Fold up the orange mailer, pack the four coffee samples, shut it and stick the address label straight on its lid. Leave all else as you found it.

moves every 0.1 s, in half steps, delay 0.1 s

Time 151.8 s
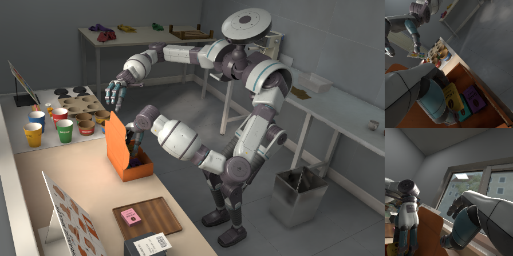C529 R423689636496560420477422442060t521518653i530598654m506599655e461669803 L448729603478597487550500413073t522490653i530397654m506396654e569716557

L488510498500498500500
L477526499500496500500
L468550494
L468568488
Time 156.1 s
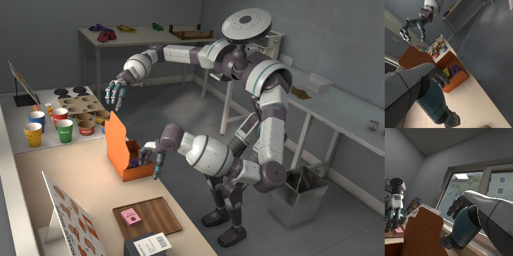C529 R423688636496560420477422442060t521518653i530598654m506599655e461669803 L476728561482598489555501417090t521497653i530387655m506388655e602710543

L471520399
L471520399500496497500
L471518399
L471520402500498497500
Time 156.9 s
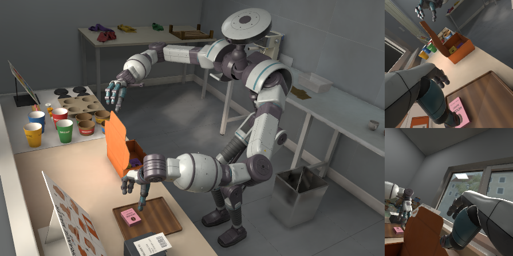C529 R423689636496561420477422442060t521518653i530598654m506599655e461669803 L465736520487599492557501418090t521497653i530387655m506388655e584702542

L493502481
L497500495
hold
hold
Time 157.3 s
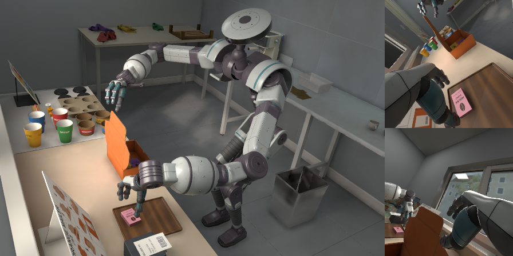C529 R423689636496560420477422442060t521518653i530598654m506599655e461669803 L464737514487599491558500418090t521497653i530387655m506388655e580700543

L499514502500498500500
L499528502
L500544503500496500500e509514505
L500550503e509516505
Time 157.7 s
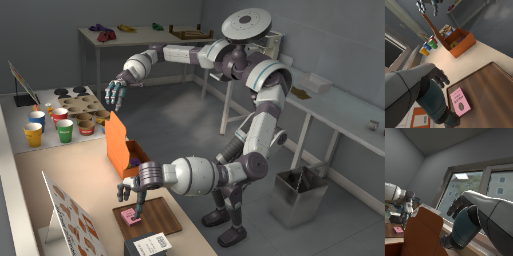C529 R423689636496560420477422442060t521518653i530598654m506599655e461669803 L464740514487599491558500419090t521497653i530387655m506388655e580701543

L500550503e508516506
L500542503
L500528500
L500518500
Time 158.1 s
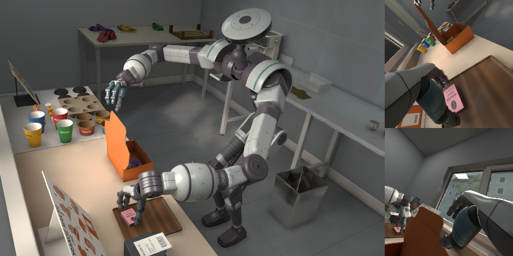C529 R423689636496560420477422442060t521518653i530598654m506599655e461669803 L464749515488599491560500420090t521497653i530387655m506388655e581704544

L500510500
hold
hold
hold
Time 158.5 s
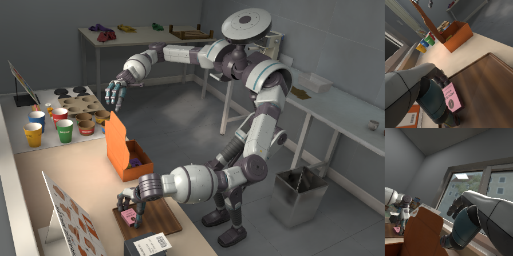C529 R423689636496560420477422442060t521518653i530598654m506599655e461669803 L464752515487599491560500420090t521497653i530387655m506388655e581705545

Lt500497500i500504500m500503500
Lt500495500i500505500m500505500
Li500505500m500505500
Lt500496500i500506500m500505500
Lt500496500i500506500m500505500
Lt500496500i500506500m500505500
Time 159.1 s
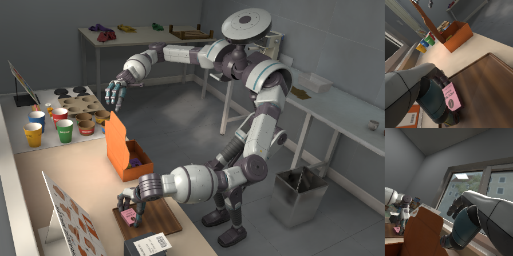C529 R423689636496560420477422442060t521518653i530598654m506599655e461669803 L464752515487599491560500420079t521493653i530392654m506393655e581705545

Lt500501500i500501500m500501500
Lt500497500i500502500
Lt500492500i500504500m500501499
Lt500489500i500505500m500502499
L500496500i500506500
L500490500t501490500i500507500m500505500
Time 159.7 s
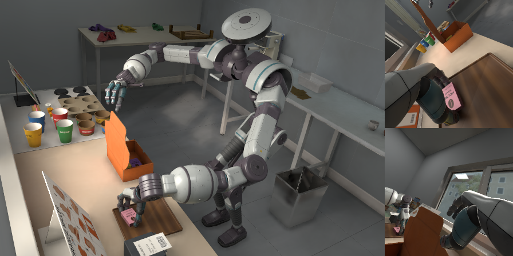C529 R423689636496560420477422442060t521518653i530598654m506599655e461669803 L464752515487599491560500420074t521490653i530396654m506395654e581705545

L502476501
L502456504i500507500
L506444521
L511444543499500502500
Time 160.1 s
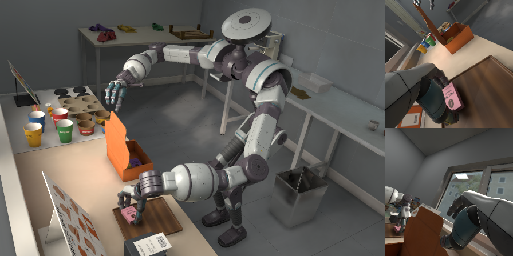C529 R423689636496560420477422442060t521518653i530598654m506599655e461669803 L464747515487599491560500420073t522490653i530397655m506396655e582704544

L520454569499502502500
L525464587499502502500
L527472601500504503500
L528474606500504503500
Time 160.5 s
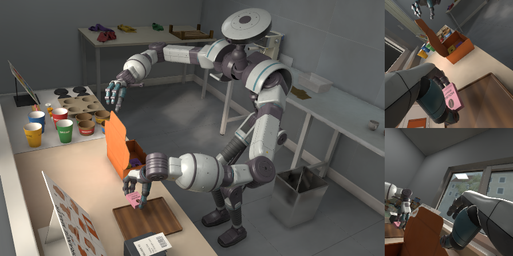C529 R423689636496560420477422442060t521518653i530598654m506599655e461669803 L467738526486599489559499419073t522490653i530397655m506396655e590705543

L530474607e545510499
L531472605499502502500
L527474604500504503500
L524478604500504503500
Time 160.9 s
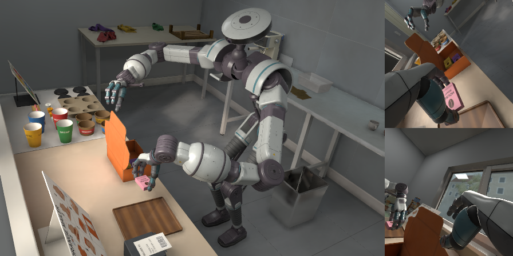C529 R423689636496560420477422442060t521518653i530598654m506599655e461669803 L474731550484598488558499418073t522490653i530397655m506396655e600708542

L510482603500504503500
L488488603
L467496601502504501500
L451504598500504503500
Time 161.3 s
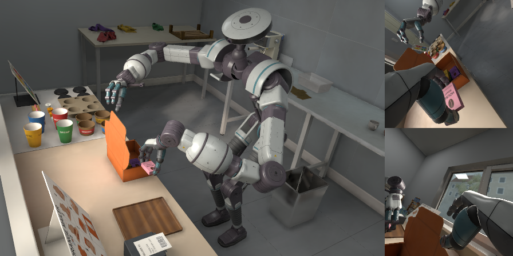C529 R423689636496560420477422442060t521518653i530598654m506599655e461669803 L476728569482598487556499417073t522490653i530397655m506396655e601711544

L444508597
L443506598499502502500
L444504594497504503500
L446506591499504504500
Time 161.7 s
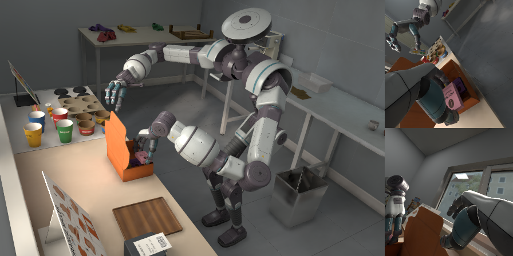C529 R423689636496561420477422442060t521518653i530598654m506599655e461669803 L465728592481597487554500416073t522490653i530397655m506396655e586716550

L456506576
L470502553500502503500
L483500530
hold
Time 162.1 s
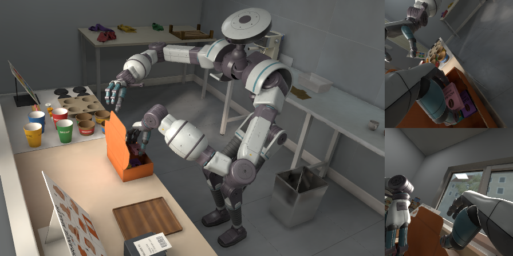C529 R423689636496560420477422442060t521518653i530598654m506599655e461669803 L456729607479597487553500415073t522490653i530397655m506396655e574719557

hold
hold
hold
L500520500
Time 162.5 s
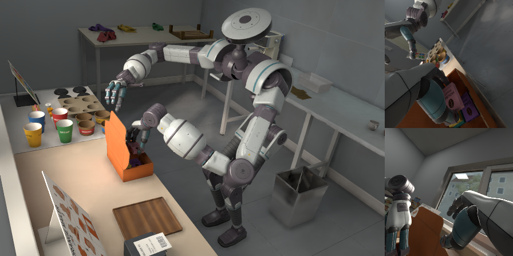C529 R423689636496560420477422442060t521518653i530598654m506599655e461669803 L455729610478597487552500415073t522490653i530397655m506396655e573719557

L501540498
L503562500t499490500
L501568498499500502500
L501566498
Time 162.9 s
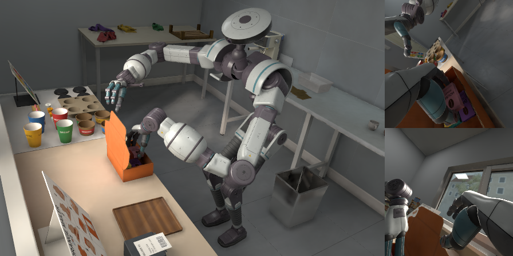C529 R423689636496560420477422442060t521518653i530598654m506599655e461669803 L455736610478597487552500415073t522490653i530397655m506396655e576722559

L500548500
L502530501
L500516500
hold
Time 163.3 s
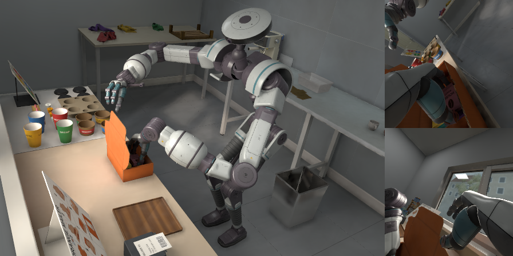C529 R423689636496560420477422442060t521518653i530598654m506599655e461669803 L455747610478597486552500415073t521490653i530397655m506396655e579726561

L500504500
hold
hold
R503500497 Lt501495500i500503500m500502500
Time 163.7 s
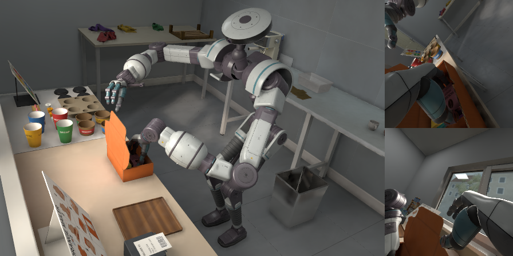C529 R423689636496560420477422442060t521518653i530598654m506599655e461669803 L455748610478597487552500415073t520490653i530397655m506396655e579726561

R505500494 Lt501500500i500500501m500500499
R509500487 Lt500501500i500499500m500499500
R513500482499498502500
R515500479 Lt500501500i500499499m500499500
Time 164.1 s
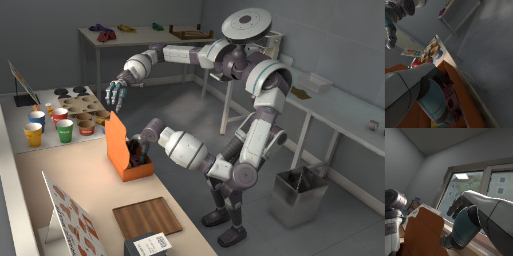C529 R424689635496560420477422442060t521518653i530598654m506599655e461670802 L455748610478597487552500415075t521491653i530396655m506396655e579726561

R517500477 Li500499500m500499500
R518500476 Lt500505500i500495500m500494500
R518500476 Lt500509500i500490500m500491500
R517500477 Lt501511500i500488500m500489500
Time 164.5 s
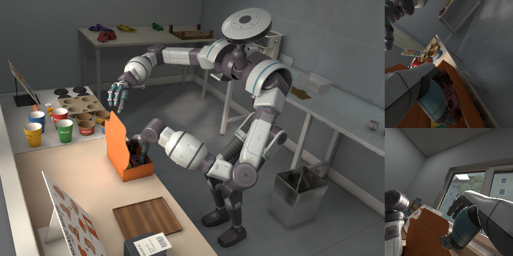C529 R427689630497560420478422442060t521518653i530598654m506599655e459673799 L455748610478597486552500415080t520493653i530393655m506393655e579726561

R517500477 L500502500t501511500i500489500m500489500
R519502477 L500506500t501508500i500491500m500491500
R519500477499500502500 L500512500501500498500t500503500
R517500477 L498518499
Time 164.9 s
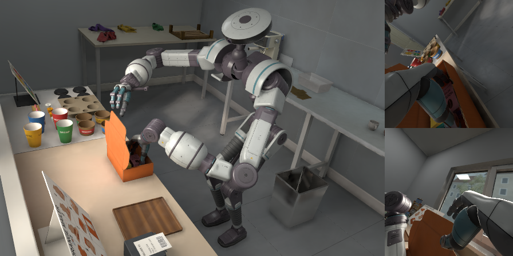C529 R431689625497560420478422442060t521518653i530598654m506599655e458678795 L455749610478597486552500415108t521507653i530379655m506379655e580726561

R517500477 L498524499501500498500
R515500479 L498526499501500498500
R515500479 L500524500
R511500483 L500522500i500501500
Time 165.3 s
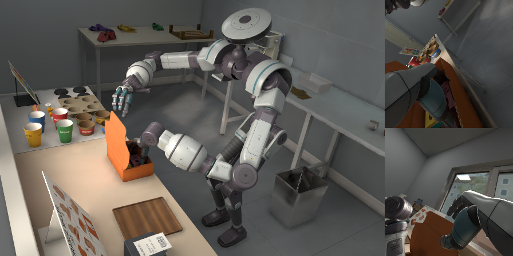C529 R435689620496560420479421442060t521518653i530598654m506599655e458682791 L455753610479597488552501415110t521507653i530376655m506377655e580727562

R505502491 L500524500
R500504494
Lt502500500
hold
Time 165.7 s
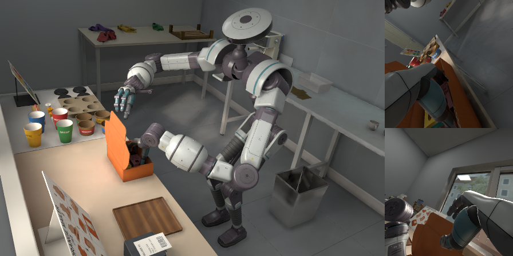C529 R437688618496560420479421442060t521518653i530598654m506599655e457684789 L455753610478597489552502415110t520508653i529377654m506377655e581728562

Li502501501
Lt503499501
Li503501501
R496502499
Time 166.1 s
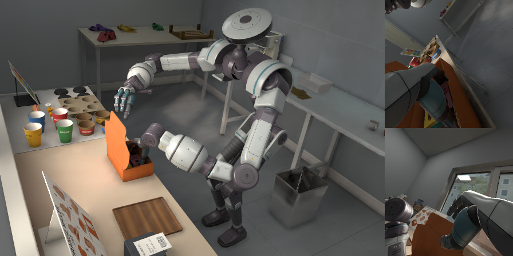C529 R437689618496560420479421442060t521518653i530598654m506599655e457685789 L455753610478597489552502414110t520508653i529377655m506377655e581728562

R493504499 Lt502501500i502500500
Lt501497501i501502501m500501500
R496502499 Lt501494501i501504501m500502500
Lt501492502i501505501m500503500
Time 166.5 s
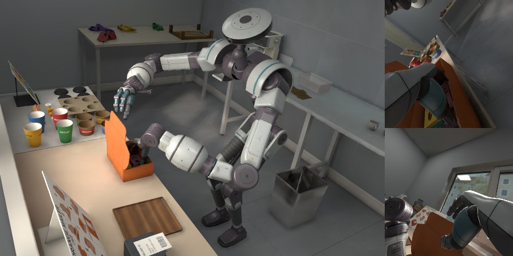C529 R436689618496560420479421442060t521518653i530598654m506599655e457684789 L455753610478597489552502415109t520507654i529377655m506377655e581728562

Li501505501
R487502491
R469502481499500502500
R455510472497500503500
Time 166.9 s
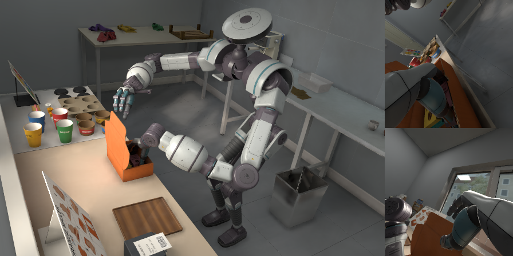C529 R436689618496560420479421442060t521518653i530598654m506599655e457684789 L455753610478597489552502415107t520506654i529377655m506380655e581728562

R448526469498500506500
R461542475495500509500
R482552487490500515500
R502550501486500522500
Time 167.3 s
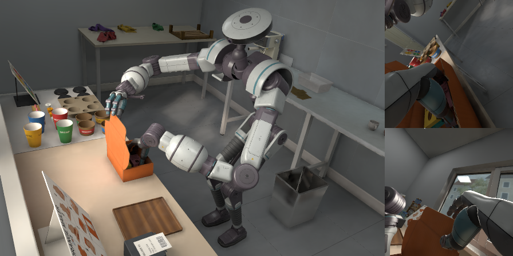C529 R427694612493557418484418445060t521518653i530598654m506599655e455686782 L455753610478597489552502415107t520505654i529377655m506380655e581728562

R512534510482502527500
R515518510480502530500
R515516510480502533500i500499500
R511518509480500533500
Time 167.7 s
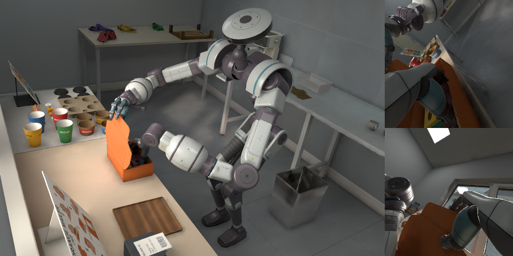C529 R430699613483543412501410456061t521518653i529600654m506599655e464706782 L455753610478597489552502415107t520506654i528377655m506380655e581728562

R508520506480500533500i501497500e551580486
R506524505479500534500e551576480
R509530505479500534500i501495500
R509540505478500532500t496499500i501493500
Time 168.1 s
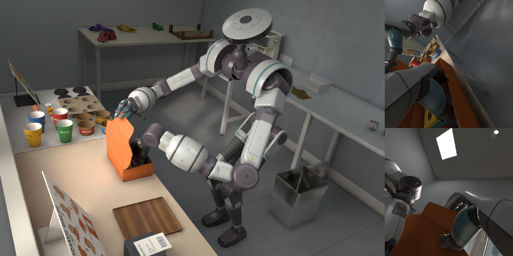C529 R432701615474525407523408469061t524519653i530602654m506599655e474722780 L455753610478597489552502415107t519505654i528377655m506380655e581728562

R509554505481500528500t497503500i500496500m500499500
R503570503486500522500t499508499i500492500m500497499
R495578496494500513500t501514498i500488500m500495499
R490566494498500506500t500496500i500493500m500501500
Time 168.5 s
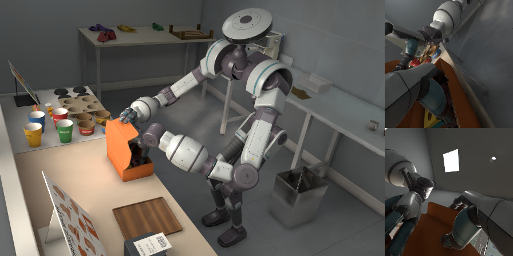C529 R435710617472509404539410480057t522524653i530605654m506597654e484733776 L455753610478597489552502415107t519506654i528377655m506380655e581728562

R492542494i500492500
R493522496i500494500
Ri500493500
Rm501499501
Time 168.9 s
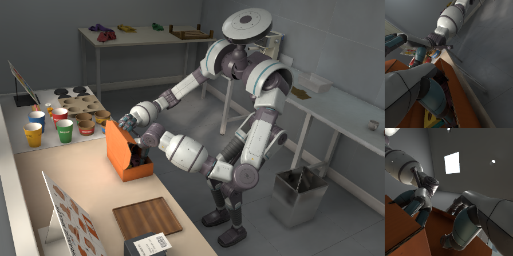C529 R434716616471507404541411481062t521518653i530601655m505600654e486737773 L455753610478597489552502415107t519506654i528377655m506380655e581728562

Ri500492499
Rm501498501
R495506496t500501500i500497499m501500500
R497494497504500498500t500505500i500501500
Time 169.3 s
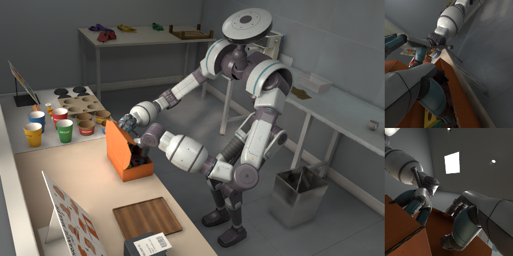C529 R434716616471507404541411481061t521518653i530599655m506600655e486737773 L455753610478597489552502415107t519506654i528377655m506380655e581728562

R497476497505500494500t500508500
R496450505508500488500t500511500
R494432513510500485500t500501500i500497500m499499500
R483436535513502479500t501509498i500490499m499495499
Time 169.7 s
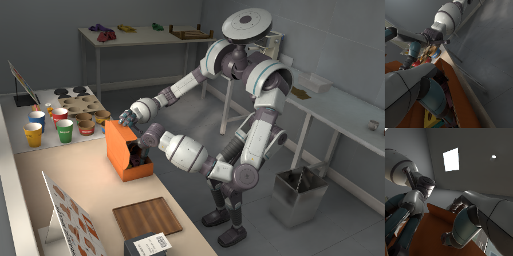C529 R434709617472512405536409478054t521526653i530602655m506600654e484734775 L455753610478597489552502415107t520506654i528377655m506380655e581728562

R469454561511502475500t502522494i499480497m500488498
R458476580511504472500t503534490i499475495m500485497
R450492586509504471500t499492502i500502501m500501501
R452504578509504471500t498483505i501509503m500503502
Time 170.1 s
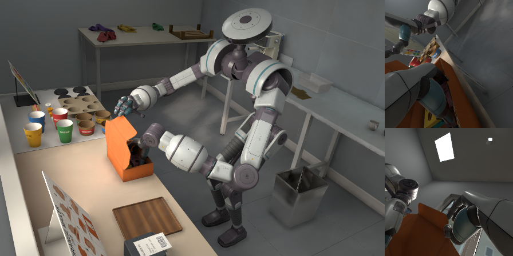C529 R428701631473525407518407469012t523551647i529579651m506587652e480722789 L455753610478597489552502415107t520506654i528377655m506380655e581728562

R458514564510504469500t498481506m500501502
R468526544510504467500
R475534529511506465500m500495500
R479540519513506464500t501504499i500496499m500499500
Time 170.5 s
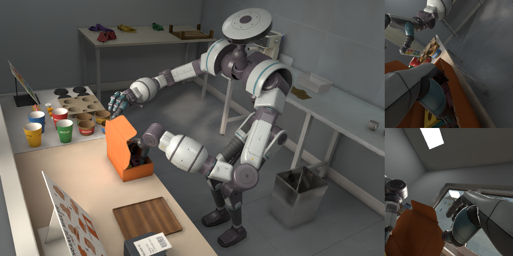C529 R421703643477536409499407463040t521530653i530591655m506590654e481711802 L455753610478597489552502415107t520506654i528377655m506380655e581728562

R480540517513506464500t502517496i499488498m500496499
R479540519513506464500t500499500i500497500m500498500
R477540517514504465500t500497500m500499500
R476538516513504466500t499491502i500502501m500500501
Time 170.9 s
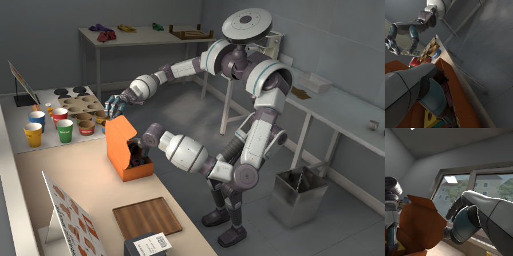C529 R417713648486550415470416455028t522537652i530585654m506586654e480704807 L455753610478597489552502415107t520506654i528377655m506380655e581728562

R477538512513506464500i500499500
R475536502513506464500
R467528493514506465500
R466524487513504469500
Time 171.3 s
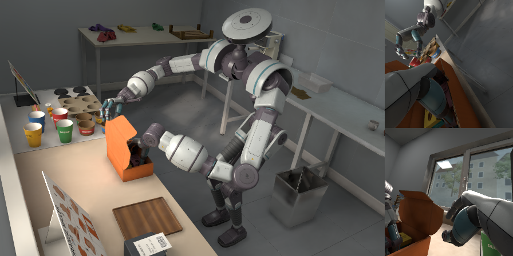C529 R414720650496558419451428451034t521531653i530586655m506586655e475694808 L455753610478597489552502415107t520506654i528377655m506380655e581728562

R469518484509504474500
R472516481508504475500
R474514481509502477500
R473514482510502479500
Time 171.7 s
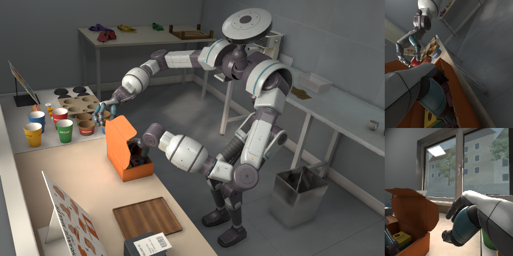C529 R408724646508564423435445448034t521531653i530585655m506586655e466683803 L455753610478597489552502415107t520506654i528377655m506380655e581728562

R473516485510504479500
R476516482509504477500
R476514479509504477500e464440462
R476512479508502478500
